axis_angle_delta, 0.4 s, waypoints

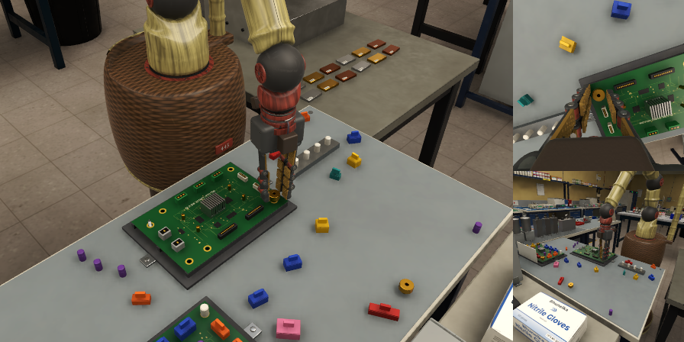R 507 -133 937, 0 0 -100, -28 -96 0, 31. Base. Camera 994 -690 1610, -53 55 -65, 71 70 1

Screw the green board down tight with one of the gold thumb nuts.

position: 0.0 0.0 0.0; rotation: 0.00 0.00 1.00 56.8
base: 0.0 0.0 0.0
